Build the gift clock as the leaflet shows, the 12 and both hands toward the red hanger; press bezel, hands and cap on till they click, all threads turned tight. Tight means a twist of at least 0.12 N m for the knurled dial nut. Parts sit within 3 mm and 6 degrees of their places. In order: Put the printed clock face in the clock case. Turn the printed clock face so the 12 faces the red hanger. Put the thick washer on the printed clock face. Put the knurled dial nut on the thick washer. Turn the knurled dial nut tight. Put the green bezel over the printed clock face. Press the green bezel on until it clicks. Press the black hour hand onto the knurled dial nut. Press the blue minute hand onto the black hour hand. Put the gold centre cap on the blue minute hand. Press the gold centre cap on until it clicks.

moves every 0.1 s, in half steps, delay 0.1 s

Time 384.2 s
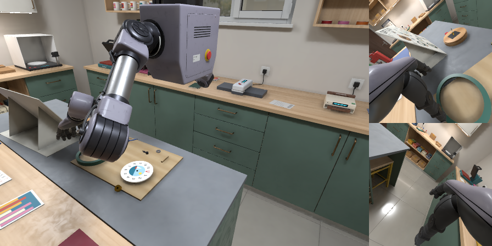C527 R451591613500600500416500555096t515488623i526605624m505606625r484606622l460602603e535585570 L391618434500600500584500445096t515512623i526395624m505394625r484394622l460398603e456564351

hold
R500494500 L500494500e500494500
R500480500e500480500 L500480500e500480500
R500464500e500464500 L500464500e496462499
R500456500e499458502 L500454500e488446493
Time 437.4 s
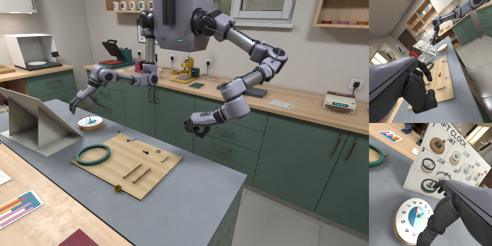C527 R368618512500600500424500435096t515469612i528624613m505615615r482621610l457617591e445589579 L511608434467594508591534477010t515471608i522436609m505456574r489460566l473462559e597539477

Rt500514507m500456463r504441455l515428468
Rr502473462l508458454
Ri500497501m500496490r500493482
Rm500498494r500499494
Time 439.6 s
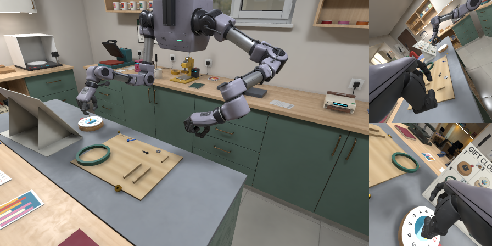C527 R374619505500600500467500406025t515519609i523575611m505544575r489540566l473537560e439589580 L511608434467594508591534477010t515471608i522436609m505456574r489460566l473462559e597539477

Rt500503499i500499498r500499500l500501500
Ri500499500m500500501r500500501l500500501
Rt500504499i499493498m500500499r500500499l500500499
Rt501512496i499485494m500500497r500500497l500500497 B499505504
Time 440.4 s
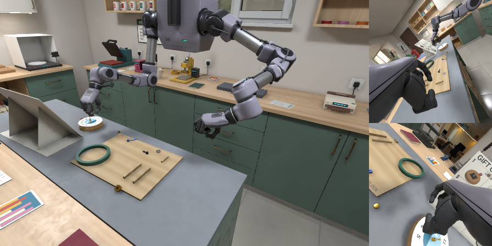C527 R385619497500600500471500404017t516524608i523569609m505544574r489540566l473537559e444589576 L525608431467594507592534481010t515471608i522436609m505456574r489460566l473462559e606539478

Rt500499500 B482554539
B480557542
B479560544
B480560543
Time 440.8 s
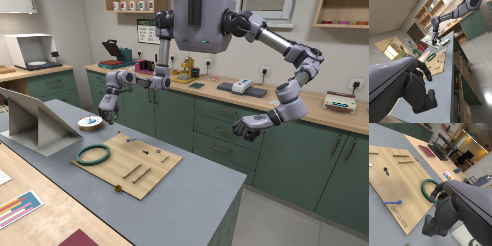C527 R419618475500600500483500401019t515523609i523570610m505544574r489540566l473538559e467589561 L566608427466594503594534493010t515471608i522436609m505456574r489460566l473462559e639539483

B481557541
B482552538
B484547535
B487539529
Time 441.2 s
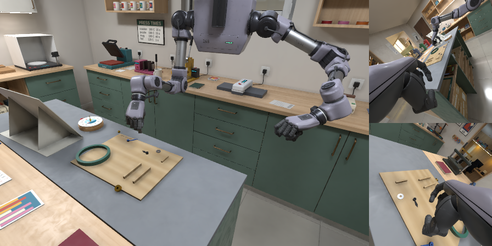C527 R452619459500600500494500400019t515523609i523570610m505544575r489540566l473538559e493589549 L603608428466594499594534503010t515471608i522436609m505456574r489460566l473462559e674539493

B491528521
B495517512
hold
hold
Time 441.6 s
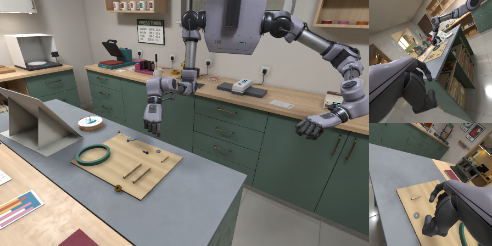C527 R473619451500600500501500400019t515523609i523570610m505544575r489540566l473538559e508589544 L626608431466594497594534510010t515471608i522436609m505456574r489460566l473462559e692539501

hold
hold
hold
hold
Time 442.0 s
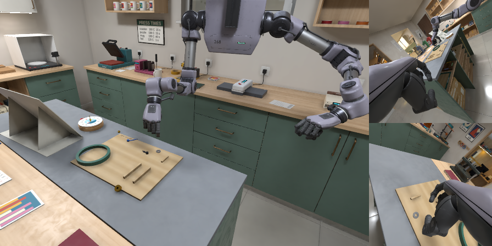C527 R472619451500600500501500400019t515523609i523570610m505544575r489540566l473538559e508589544 L625608431466594497594534509010t515471608i522436609m505456574r489460566l473462559e692539501

R503520500
R506540498
R505558493
R501564489500498500500
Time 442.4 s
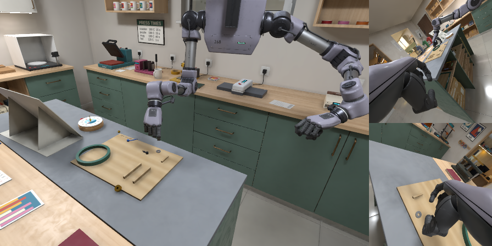C527 R473623451500600500501500400019t515523609i523570610m505544575r489540566l473538559e509589544 L625608431466594497594534510010t515471608i522436609m505456574r489460566l473462559e692539501

R495554488
R491534487
R494516490
R498506494
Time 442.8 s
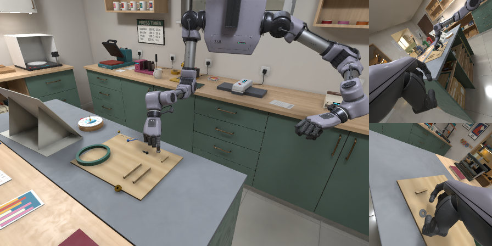C527 R472635448500600500502500400019t515523609i523570610m505544575r489540566l473538559e507589543 L626608431466594497594534509010t515471608i522436609m505456574r489460566l473462559e692539501

hold
hold
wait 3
R501514504
R504526507
